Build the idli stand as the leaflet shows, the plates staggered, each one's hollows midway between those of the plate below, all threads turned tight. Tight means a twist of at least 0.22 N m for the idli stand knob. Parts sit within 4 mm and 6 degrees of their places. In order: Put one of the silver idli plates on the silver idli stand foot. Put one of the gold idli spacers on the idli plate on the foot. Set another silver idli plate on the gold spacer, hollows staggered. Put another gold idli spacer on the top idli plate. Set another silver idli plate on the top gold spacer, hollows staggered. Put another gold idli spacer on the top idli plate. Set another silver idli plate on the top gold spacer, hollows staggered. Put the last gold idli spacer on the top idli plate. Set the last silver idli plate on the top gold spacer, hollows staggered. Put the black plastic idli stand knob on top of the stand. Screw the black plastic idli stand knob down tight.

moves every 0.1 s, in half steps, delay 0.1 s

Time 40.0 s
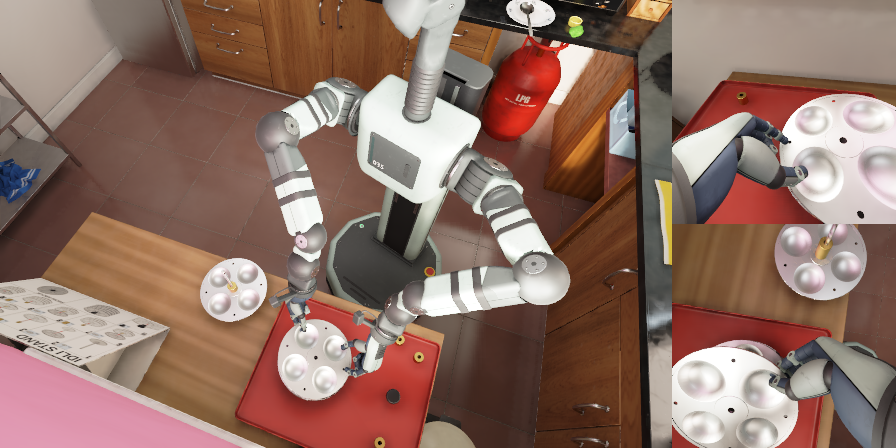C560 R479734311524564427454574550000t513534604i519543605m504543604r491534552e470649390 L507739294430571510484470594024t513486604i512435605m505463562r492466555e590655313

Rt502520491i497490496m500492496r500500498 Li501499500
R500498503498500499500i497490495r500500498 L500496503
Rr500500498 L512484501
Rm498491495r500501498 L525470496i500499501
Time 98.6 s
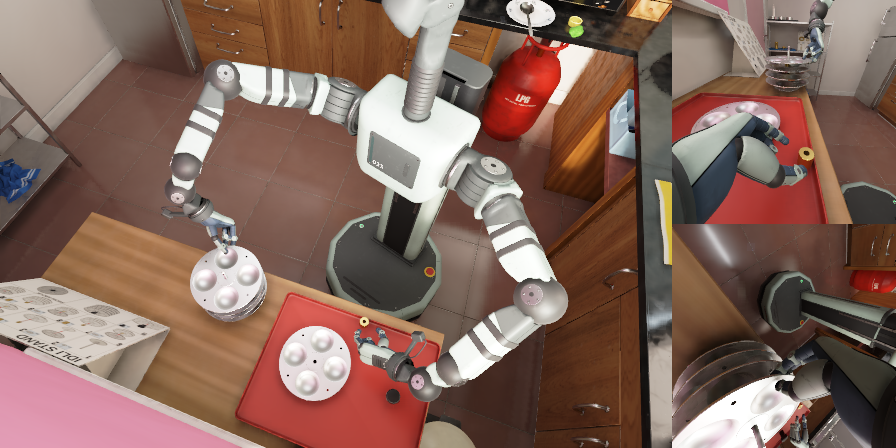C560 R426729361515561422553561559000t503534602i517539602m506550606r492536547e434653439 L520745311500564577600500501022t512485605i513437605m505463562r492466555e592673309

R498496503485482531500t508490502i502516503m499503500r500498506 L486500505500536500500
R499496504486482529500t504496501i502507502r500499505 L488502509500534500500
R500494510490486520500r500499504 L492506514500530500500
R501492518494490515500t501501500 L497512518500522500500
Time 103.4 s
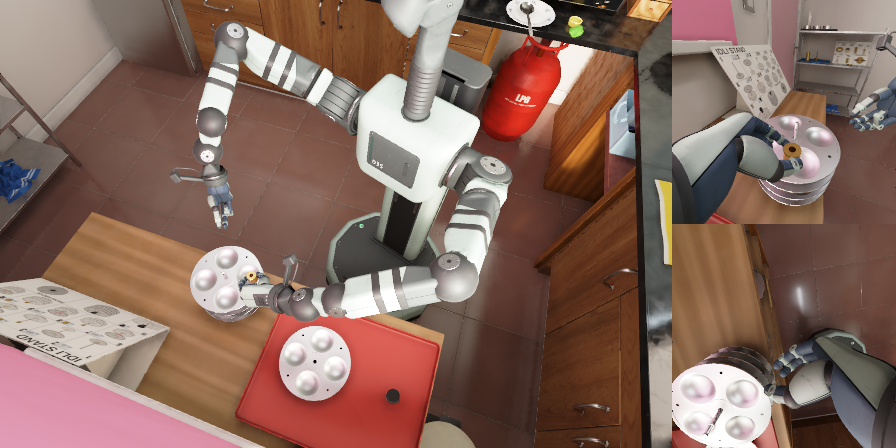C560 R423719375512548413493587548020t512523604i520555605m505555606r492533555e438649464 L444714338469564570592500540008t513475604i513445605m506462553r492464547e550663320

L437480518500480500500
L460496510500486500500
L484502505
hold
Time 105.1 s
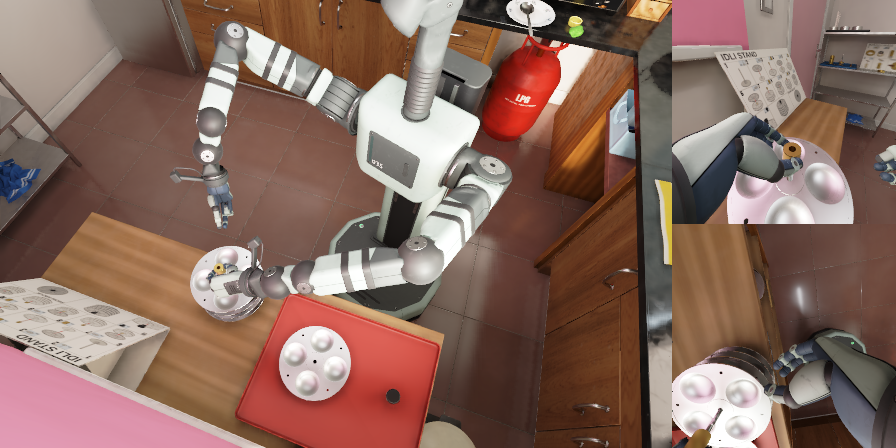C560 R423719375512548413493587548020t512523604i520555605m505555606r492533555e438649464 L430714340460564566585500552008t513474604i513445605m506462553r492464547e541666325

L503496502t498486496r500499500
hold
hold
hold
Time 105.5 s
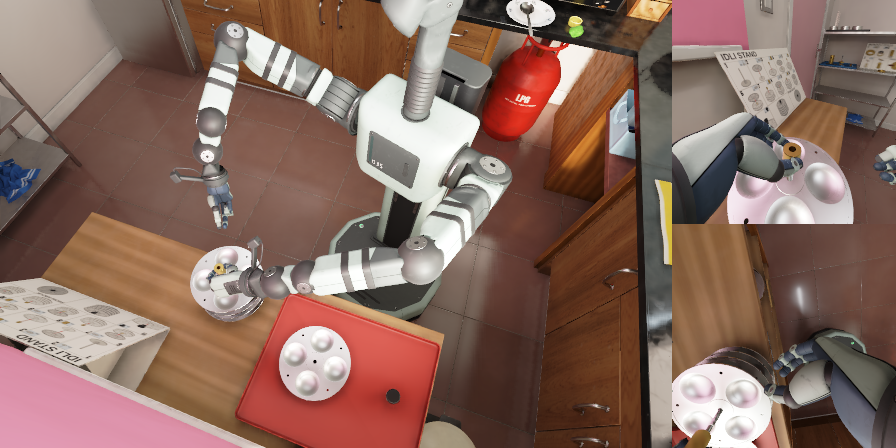C560 R423719375512548413493587548020t512523604i520555605m505555606r492533555e438649464 L430713340460564566586500552008t512475604i513445605m506462553r492464547e541665326

hold
L503498500
L503494500500498500500
L501494498
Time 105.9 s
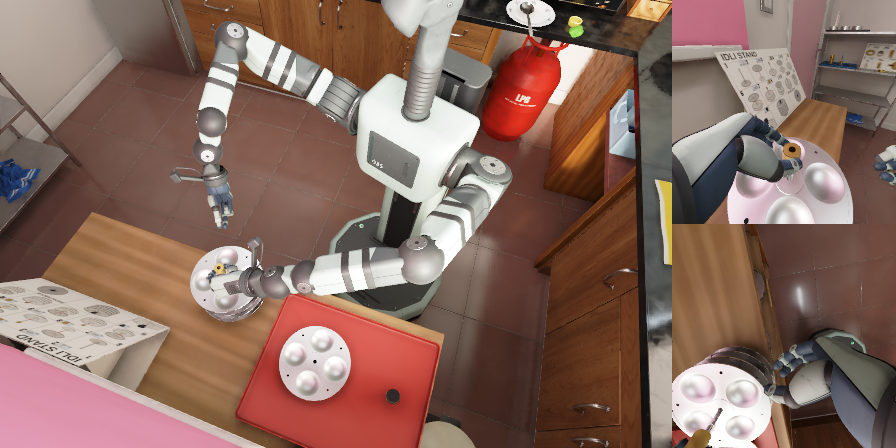C560 R423719375512548413493587548020t512523604i520555605m505555606r492533555e438649464 L430713340460564566585500552008t512475605i513445605m506462553r492464547e541665326

L500496500t502486495
L500500500
L502504501
L504506501
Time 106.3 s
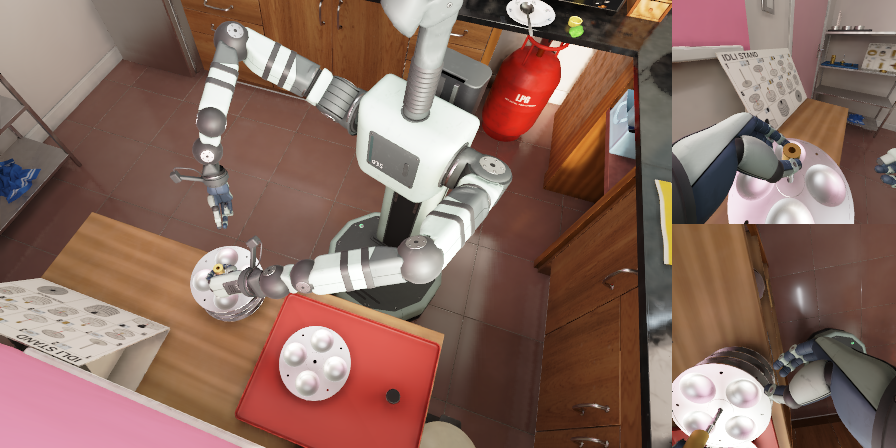C560 R423719375512548413493587548020t512523604i520555605m505555606r492533555e438649464 L430713340460564565585500553008t511474604i513445605m506462553r492464547e541665326

L504508501
L502498501
L503496502
hold
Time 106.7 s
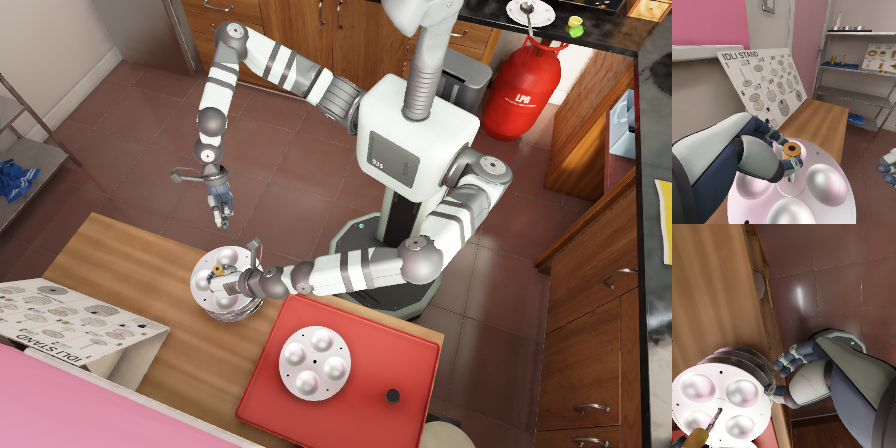C560 R423719375512548413493587548020t512523604i520555605m505555606r492533555e438649464 L430714340460564565585500553008t513474604i512445605m506462553r492464547e541665326

hold
hold
hold
hold
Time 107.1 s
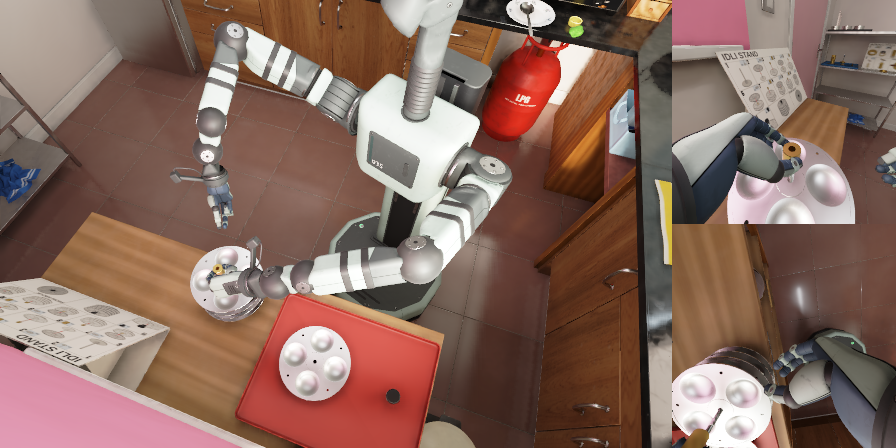C560 R423719375512548413493587548020t512523604i520555605m505555606r492533555e438649464 L430714340460564565585500553008t513474604i512445605m506462553r492463547e541665326

L504494501500502500500
L507492500
L510494500
L510498500
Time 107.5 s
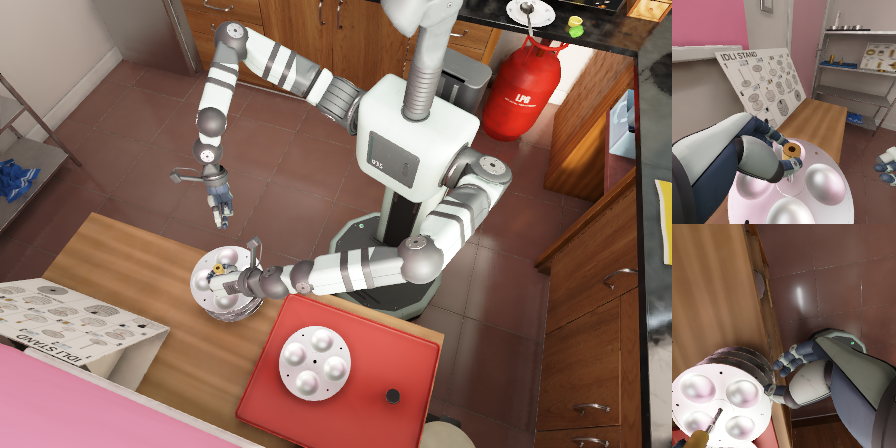C560 R423719375512548413493587548020t512523604i520555605m505555606r492533555e438649464 L430713340460564566586500552008t513474604i512445605m506462553r492463547e541665326

L507502500
L504506501
L503508502
L503508502
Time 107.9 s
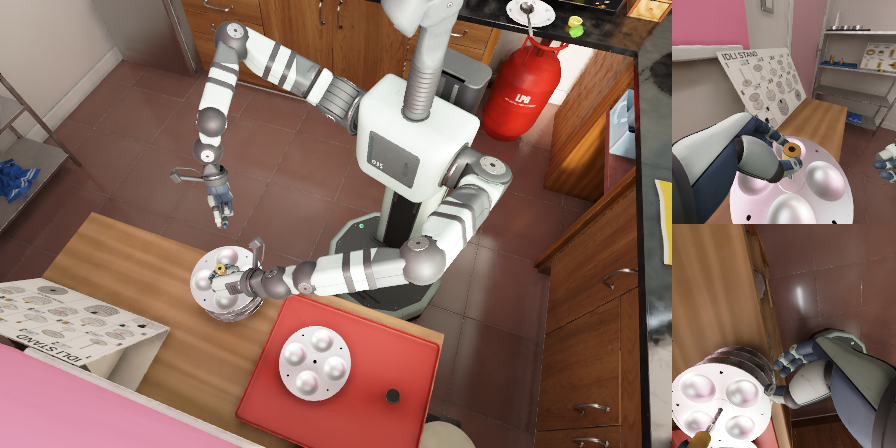C560 R423719375512548413493587548020t512523604i520555605m505555606r492533555e438649464 L431714340460564566585500552008t513474604i512445605m506462553r492464547e542665325

L503498502t500487496
hold
hold
hold
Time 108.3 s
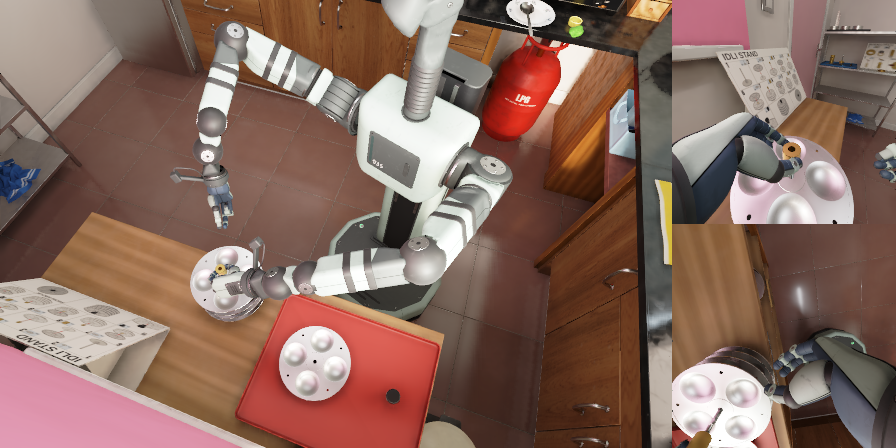C560 R423719375512548413493587548020t512523604i520555605m505555606r492533555e438649464 L431714340460564566585500552008t513474604i512445605m506462553r492464547e542665325

L504498501
hold
L503496500
L503494500499500502500
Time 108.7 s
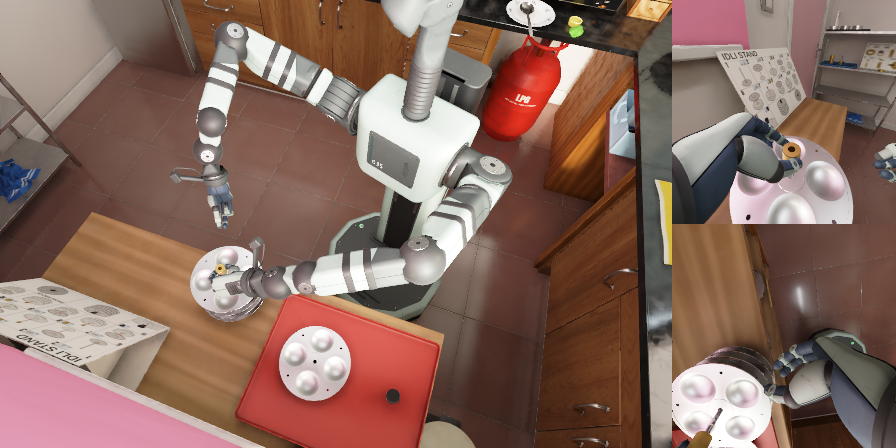C560 R423719375512548413493587548020t512523604i520555605m505555606r492533555e438649464 L431714340460564566586500552008t512474604i512445605m506462553r492463547e542665325

L501494498
L500496497
L500500497
L501504498
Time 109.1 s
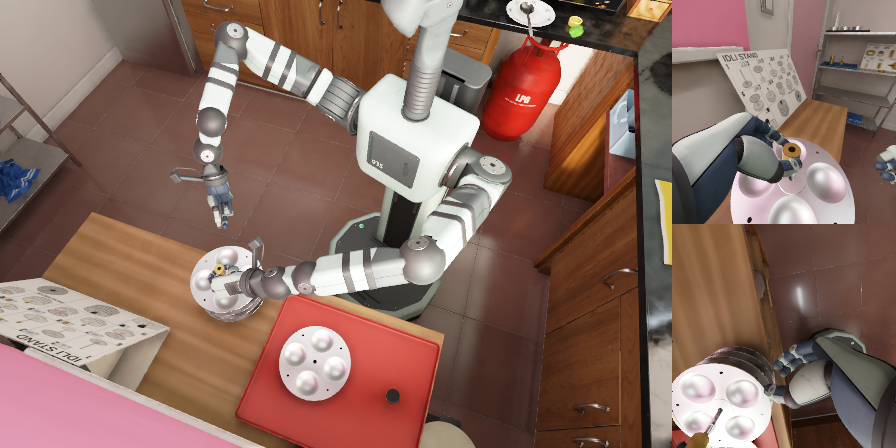C560 R423719375512548413493587548020t512523604i520555605m505555606r492533555e438649464 L431713340460564565586501552008t512474604i512445605m506462553r492464547e542665325

L503506500
L504508501
L504498501
hold
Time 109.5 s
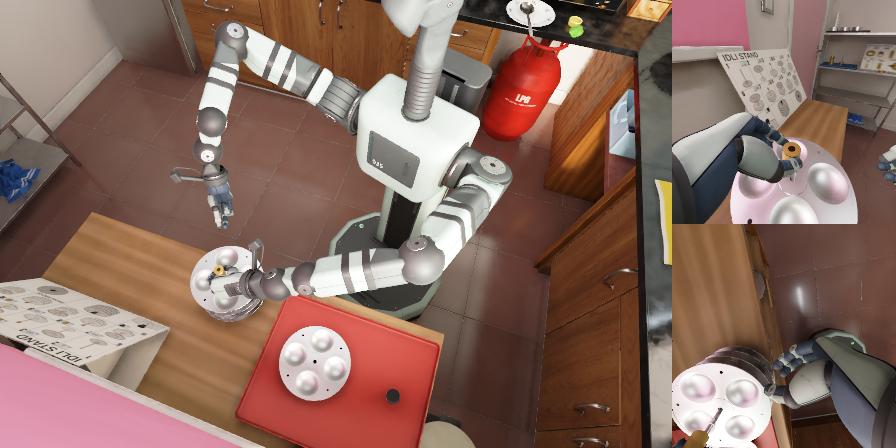C560 R423719375512548413493587548020t512523604i520555605m505555606r492533555e438649464 L430714339460564565585501552008t513474604i513445605m506462553r492463547e541666325

hold
hold
hold
hold
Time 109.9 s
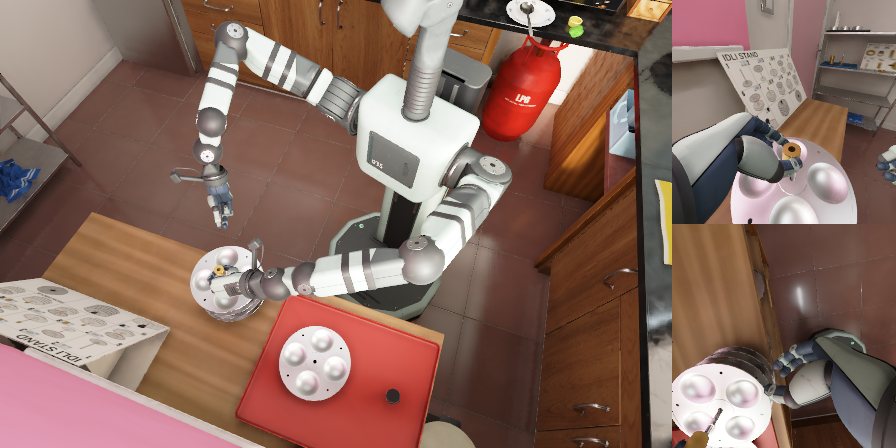C560 R423719375512548413493587548020t512523604i520555605m505555606r492533555e438649464 L431714339460564565585501552008t512474604i512445605m506462553r492464547e541665325

L503498502
L503494502
L502492504
L502494507503500500500
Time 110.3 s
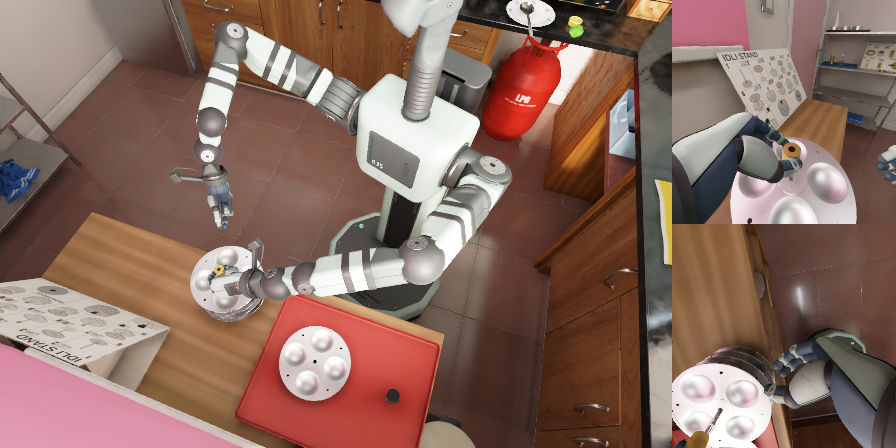C560 R423719375512548413493587548020t512523604i520555605m505555606r492533555e438649464 L431713340460564565585501552008t512474604i512445605m506462553r492464547e541665326

L503498510
L502502507500500500500
L503506502
L503510500
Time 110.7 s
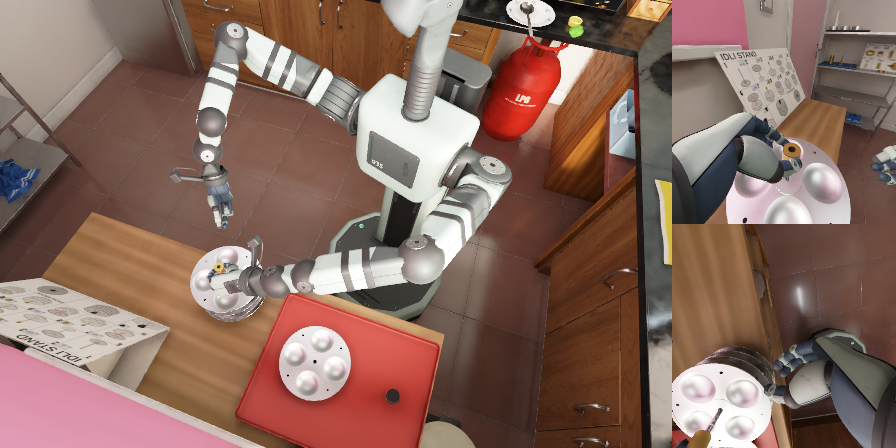C560 R423719375512548413493587548020t512523604i520555605m505555606r492533555e438649464 L430713341460564566586500552008t512474604i512445605m506462553r492464547e541665326

L503510500
L502492501
hold
L503490500
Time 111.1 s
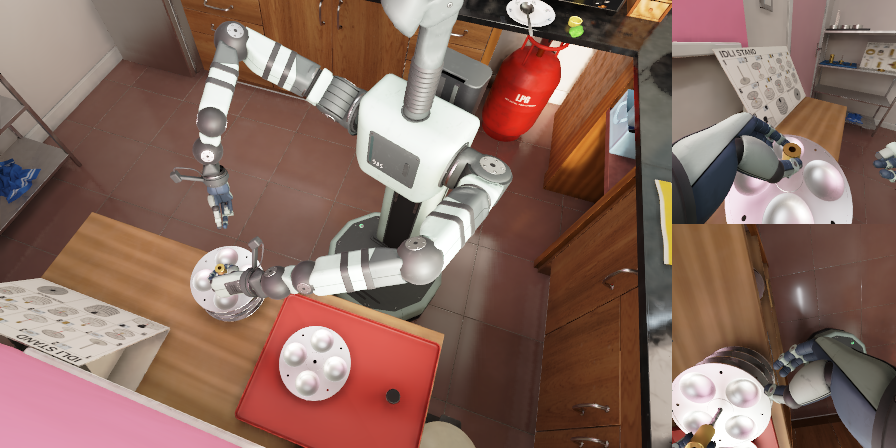C560 R423719375512548413493587548020t512523604i520555605m505555606r492533555e438649464 L430714341460564566586500552008t512474604i513445605m506462553r492464547e541665326

hold
hold
hold
hold
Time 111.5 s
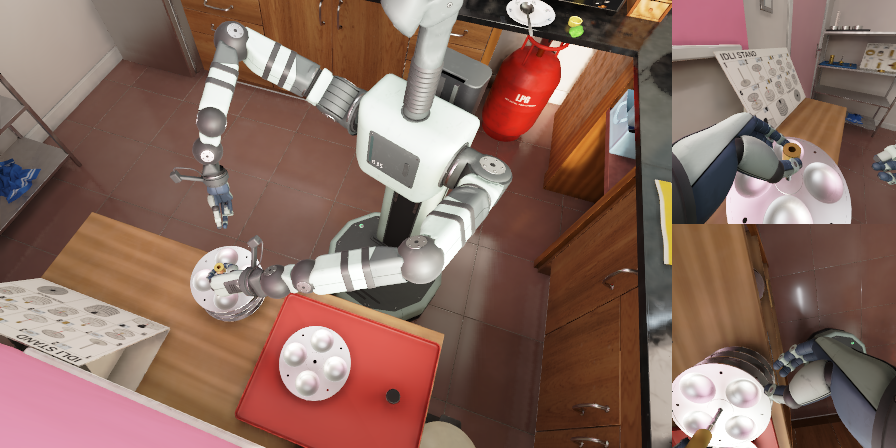C560 R423719375512548413493587548020t512523604i520555605m505555606r492533555e438649464 L430713341460564566586500552008t512474604i513445605m506462553r492464547e541665326

L503494500499500502500
L501494498
L498496496
L497500498
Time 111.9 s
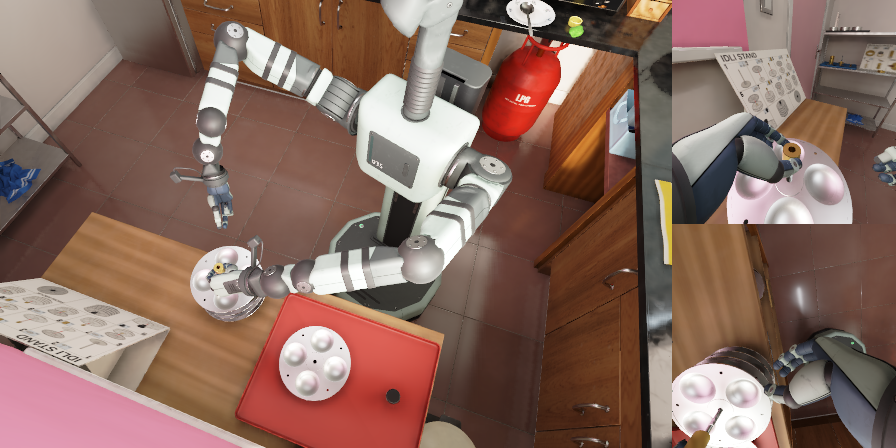C560 R423719375512548413493587548020t512523604i520555605m505555606r492533555e438649464 L430713340460564565585501552008t512474604i513445605m506462553r492463547e541665326

L500504500
L502508501
L504510501
L504496501
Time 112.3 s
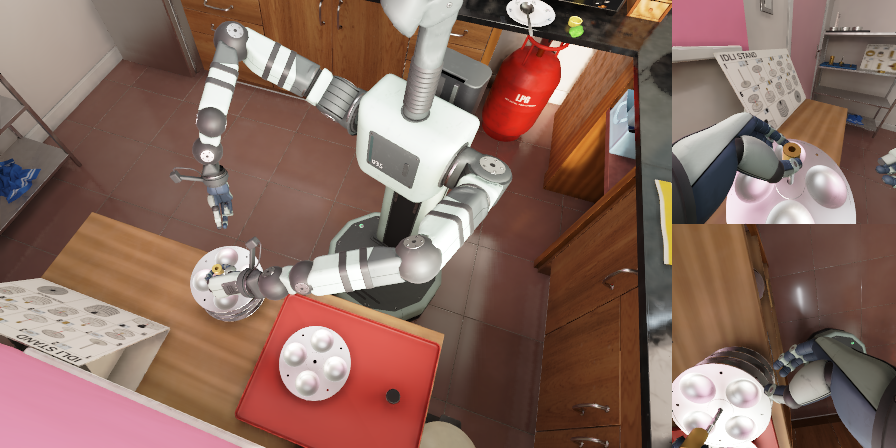C560 R423719375512548413493587548020t512523604i520555605m505555606r492533555e438649464 L429714340460564566586501552008t513474604i513445605m506462553r492463547e540666326

hold
hold
hold
hold
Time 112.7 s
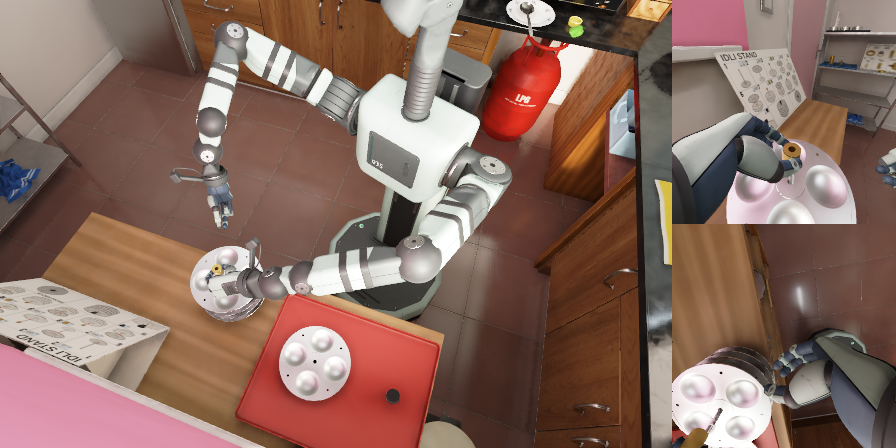C560 R423719375512548413493587548020t512523604i520555605m505555606r492533555e438649464 L429713340460564566586500552008t512474604i512445605m506462553r492463547e540665326

hold
hold
L504496501
L507494500
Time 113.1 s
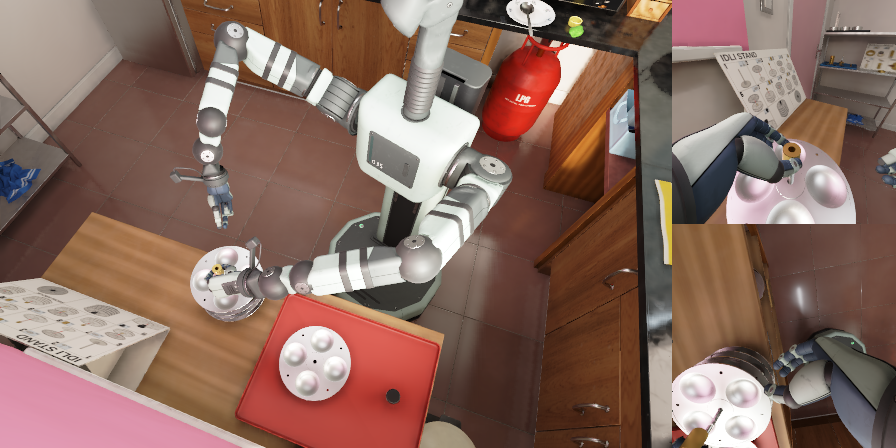C560 R423719375512548413493587548020t512523604i520555605m505555606r492533555e438649464 L429713340460564566586500552008t512474604i512445605m506462553r492463547e540665326

L510494500
L513496502
L513498502
L512500501
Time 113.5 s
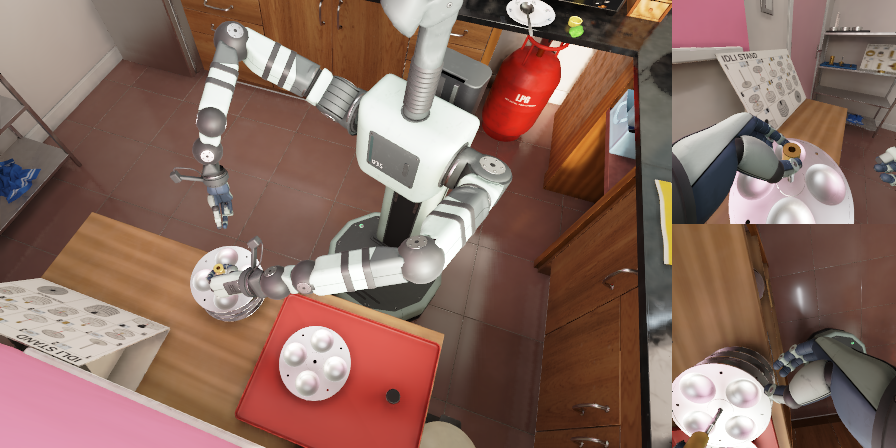C560 R423719375512548413493587548020t512523604i520555605m505555606r492533555e438649464 L431713340460564565585501552008t512474604i512445605m506462553r492463547e542664325

L509504502501500498500
L504506501
L503508500
L503510502
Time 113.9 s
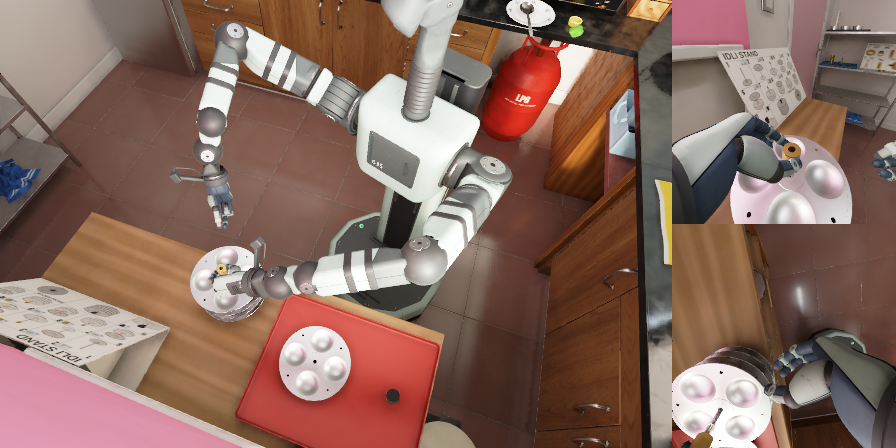C560 R423719375512548413493587548020t512523604i520555605m505555606r492533555e438649464 L432714340460564566585500552008t512474604i513445605m506462553r492463547e542665325

L504496501
hold
L502498501
hold
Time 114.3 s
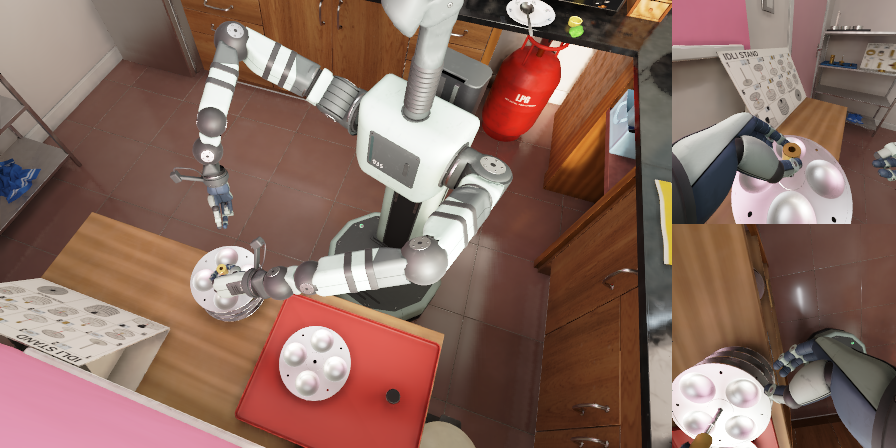C560 R423720375512548413494587548020t512523604i520555605m505555606r492533555e438649464 L432713340460564566585500552008t512474604i513445605m506462553r492463547e542664325

hold
hold
L502496504503500502500
L500494503506500505500
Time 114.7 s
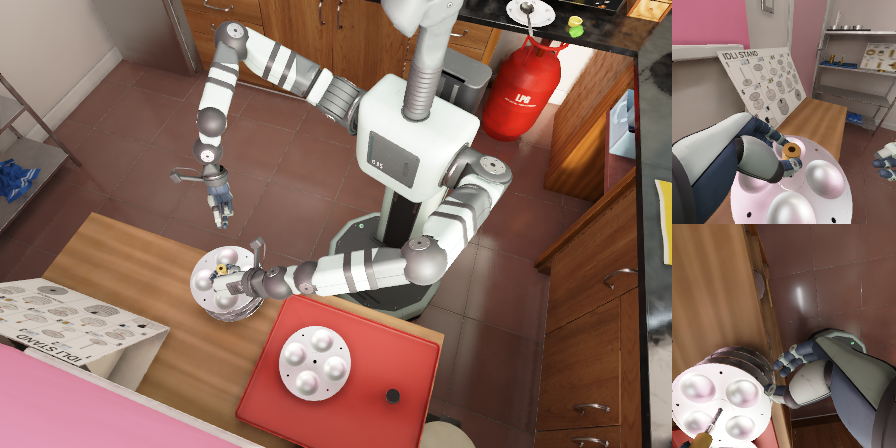C560 R423719375512548413493587548020t512523604i520555605m505555606r492533555e438649464 L432713340460564566585500552008t512474604i513445605m506462553r492463547e542665325

L500494503508500506500
L499496504508500506500
L500498503506500505500
hold
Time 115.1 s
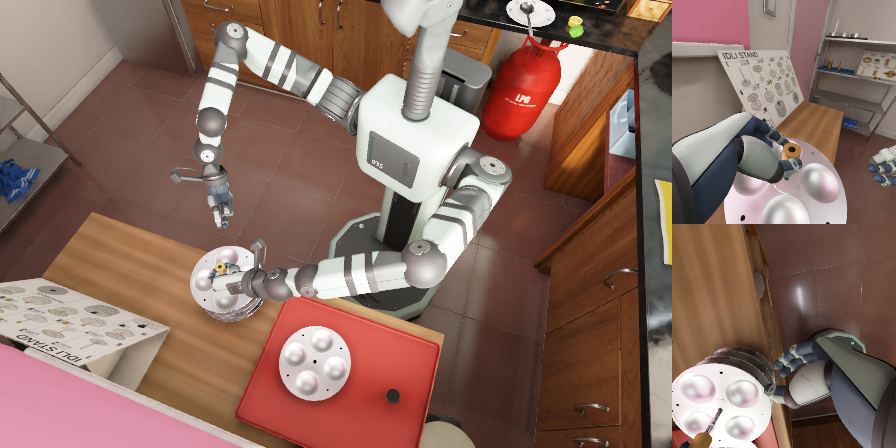C560 R423719375512548413493587548020t512523604i520555605m505555606r492533555e438649464 L431713341458558570586500552008t512474604i513445605m506462553r492463547e543667324

hold
hold
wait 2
L504498501t502488497i503514496
hold
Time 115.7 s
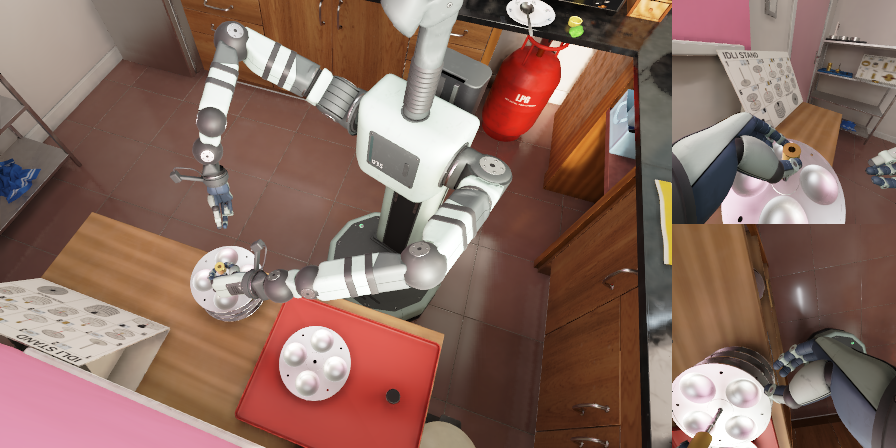C560 R423719375512548413493587548020t512523604i520555605m505555606r492533555e438649464 L431713341458558570585500552008t512474604i513445605m506462553r492463547e543667324

hold
hold
L504500501t502486496i501513496
L504504501
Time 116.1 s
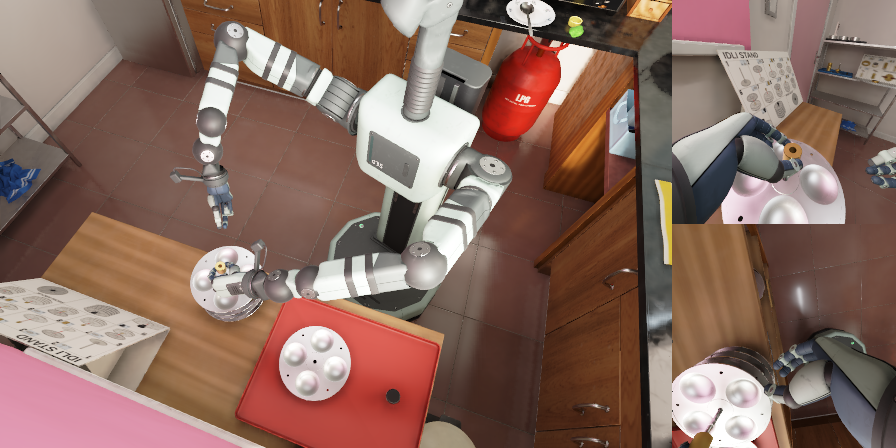C560 R423719375512548413493587548020t512523604i520555605m505555606r492533555e438649464 L431713341458558570585500552009t512475604i514446605m506462553r492463547e543667324

L504506501
L504506501
L504508501
L503498500
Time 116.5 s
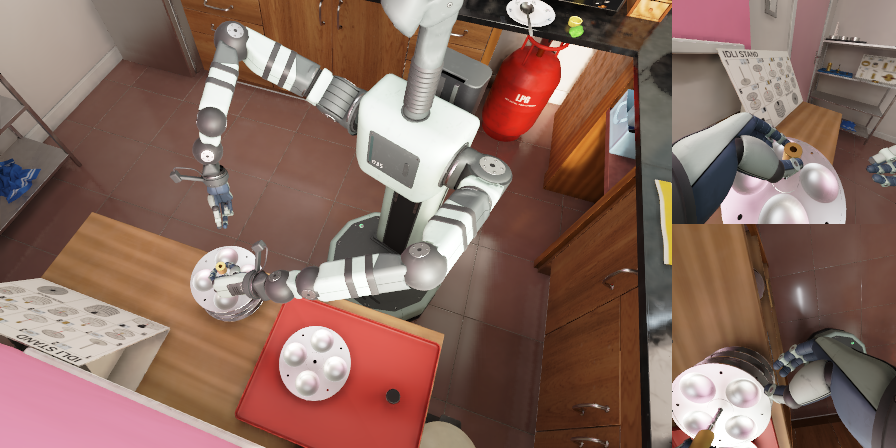C560 R423719375512548413493587548020t512523604i520555605m505555606r492533555e438649464 L431714341457557570585500552009t513475605i514445605m506462553r492464547e543668324

hold
hold
hold
hold
hold
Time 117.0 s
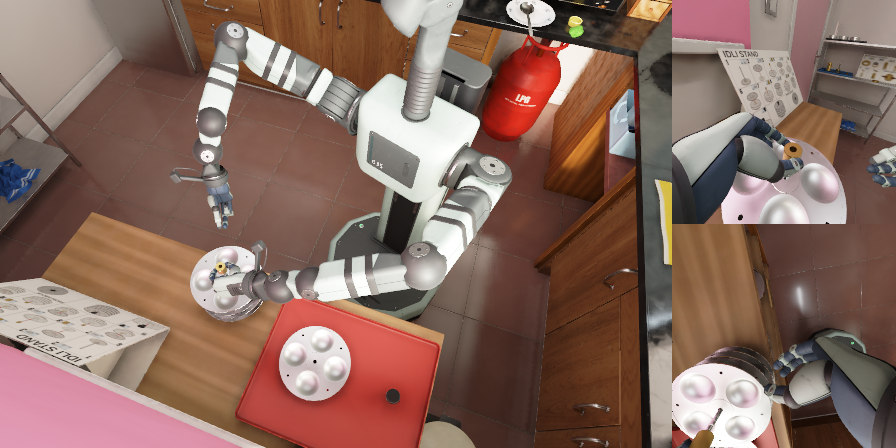C560 R423719375512548413493587548020t512523604i520555605m505555606r492533555e438649464 L431714341458558570585500552009t513475605i514446605m506462553r492463547e543668324

L503496502
L504494501
L503494500
L501494498
L503496500
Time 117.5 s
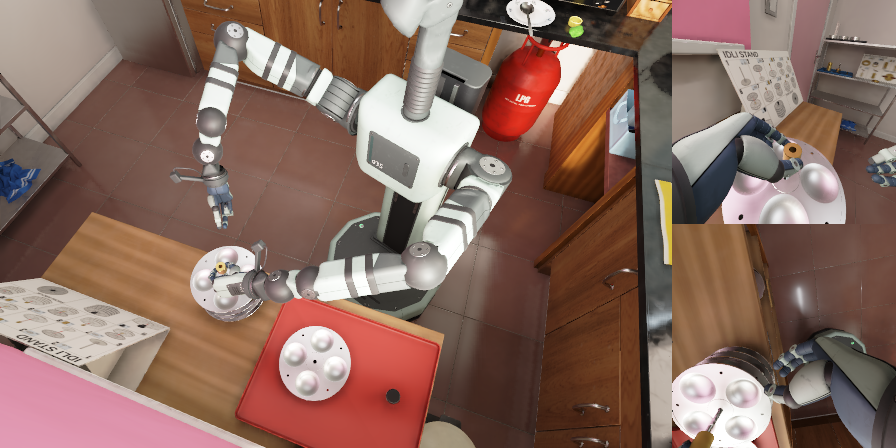C560 R423719375512548413493587548020t512523604i520555605m505555606r492533555e438649464 L431713341458558570585500552009t513475605i514445605m506462553r492464547e543667324

hold
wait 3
L502496497
hold
L503500500
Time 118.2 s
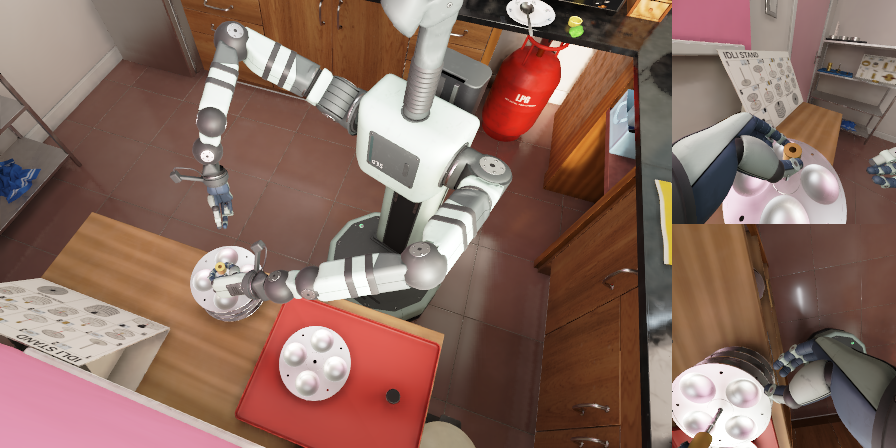C560 R423719375512548413493587548020t512523604i520555605m505555606r492533555e438649464 L431713340458558570585500552009t513475605i514445605m506462553r492463547e543667324

L504502501
L504504501
L503508500t502486496
L502510501
